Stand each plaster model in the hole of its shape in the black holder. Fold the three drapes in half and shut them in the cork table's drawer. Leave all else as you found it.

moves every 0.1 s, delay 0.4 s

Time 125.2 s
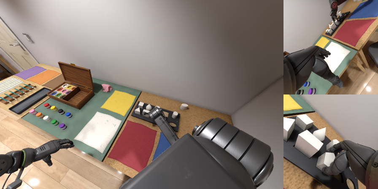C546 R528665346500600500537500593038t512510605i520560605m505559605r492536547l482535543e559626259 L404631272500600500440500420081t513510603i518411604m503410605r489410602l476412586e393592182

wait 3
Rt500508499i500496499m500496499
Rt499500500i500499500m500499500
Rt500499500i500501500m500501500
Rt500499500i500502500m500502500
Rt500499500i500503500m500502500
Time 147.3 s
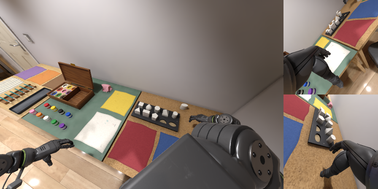C546 R596653319500600500437500577067t512500605i520579605m505579605r492534556l482533550e600596232 L404631273500600500440500420081t513510603i518411604m503410605r489410602l476412586e392592182

R530500476500478500500e518478509
R528502477500479500500e519475510
R523508481500484499500e516480512
R516515487499490499500e509490511
R508517493499495499500
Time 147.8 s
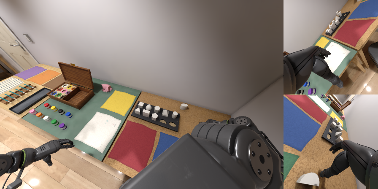C546 R608654310500600500417500556067t512500605i520579605m505579605r492534556l482533550e603592233 L404631273500600500440500420081t513510603i518411604m503410605r489410602l476412586e392592182

R503515497
R501510499
R500505499
hold
hold
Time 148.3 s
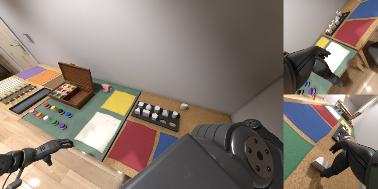C546 R618658301500600500406500534067t512500605i520579605m505579605r492534556l482533550e608585238 L404631273500600500440500420081t513510603i518411604m503410605r489410602l476412586e392592182

hold
hold
hold
R499500500
hold
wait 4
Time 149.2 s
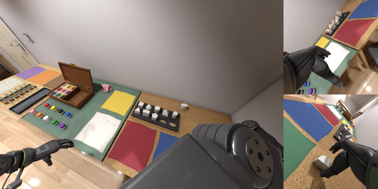C546 R618660301500600500406500534067t512500605i520579605m505579605r492534556l482533550e608586238 L404631273500600500440500420081t513510603i518411604m503410605r489410602l476412586e392592182

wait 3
R500503500t500501500i500496500m500498500
R500507500t500507500i500494500m500492500
R499513500t500510500i500494500m500490500
R499517499t500505500i500494500m500495500
R499516499t500503500i500495500m500496500
R499513499t500502500i500498500m500498500
Rt501514499i499493500m500493499r500500498l500500499
Rt500502500i500499500m500499500r500500499l500499500
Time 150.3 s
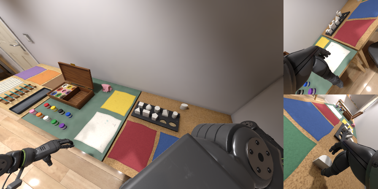C546 R618662301500600500406500534055t513506605i520574605m505572605r492534556l482533550e607588239 L404631273500600500440500420081t513510603i518411604m503410605r489410602l476412586e392592182

R500501499r500500501
Rr500500501l500500501
hold
hold
Rt500505500i500495500m500495500
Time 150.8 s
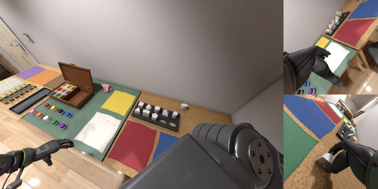C546 R617667301500600500406500534038t513515605i520566605m505566605r492534555l482533549e606590241 L404631273500600500440500420081t513510603i518411604m503410605r489410602l476412586e392592182

hold
Rt500505500i500495500m500495500
Rt500505499i500496500m500495500
Ri500496500m500495500
Rt500504500i500496500m500495500
Rt500503500i500496500m500495500
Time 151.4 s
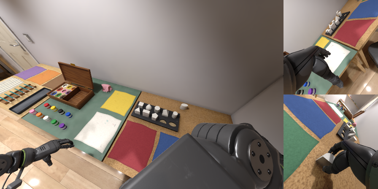C546 R618668301500600500406500534038t513514605i520565605m505564605r492534556l482533550e606590241 L404631273500600500440500420081t513510603i518411604m503410605r489410602l476412586e392592182

Rt500503500i500496500m500495500
Rt500504500i500496500m500497500
Rt500499500i500496500m500501500
Rt500501500i500501500m500499499
Rt500507498i499498499m500495498r500500499l500500499
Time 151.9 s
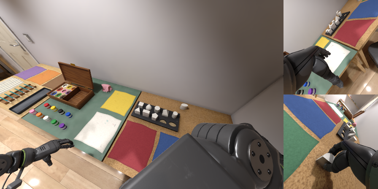C546 R618668301500600500406500534026t513520604i520558605m505557605r492534556l482533550e606590241 L404631273500600500440500420081t513510603i518411604m503410605r489410602l476412586e392592182

Rt501513497i499496499m500493498r500500497l500500498
Rt501516496i499493498m500492497l501500498
Rl501500498
Rr500500498l501500498
Rr500500498
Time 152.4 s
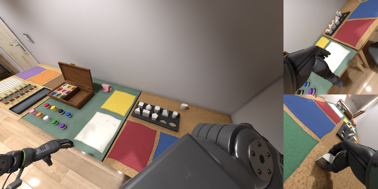C546 R618668301500600500406500534024t513520604i520556605m505556605r492534556l482533550e606590241 L404631273500600500440500420081t513510603i518411604m503410605r489410602l476412586e392592182

Rr500500498l500500498
hold
Rr500500498l500500498
R500498500
R500494500r500500498l500501498
R500488500
R498480500500501501500
R495476501500503501500r500501499l500501499
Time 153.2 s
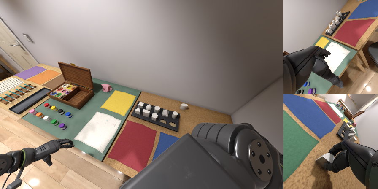C546 R618668301500600500406500534021t513521604i520555605m505555605r492533550l482533545e606590241 L404631273500600500440500420081t513510603i518411604m503410605r489410602l476412586e392592182

R489480505500508501500
R483488508500514500500
R478495510500519500500
R475498511500521500500r499501499
R474499512501522501500e483515482
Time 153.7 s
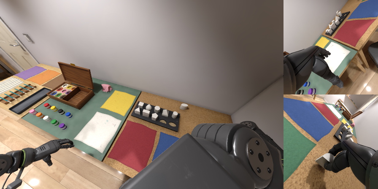C546 R617662301500600500406500535021t513521604i520555605m505555605r492534548l482534543e607588239 L404631273500600500440500420081t513510603i518411604m503410605r489410602l476412586e392592182

R475499512501521501500e478521483
R475499512501521500500e474526484
R475499512500521500500e473525487
R475499513500522500500e476521488
R475499512501522501500
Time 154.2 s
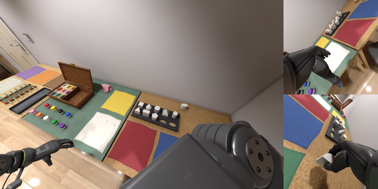C546 R608659306500600499418500557021t513521604i520555605m505555605r491535547l482535543e604589232 L404631273500600500440500420081t513510603i518411604m503410605r489410602l476412586e392592182

R475500512501521501500
R475500512501521500500
R475500512500521500500
R475499512500521500500
R475499512500521501500
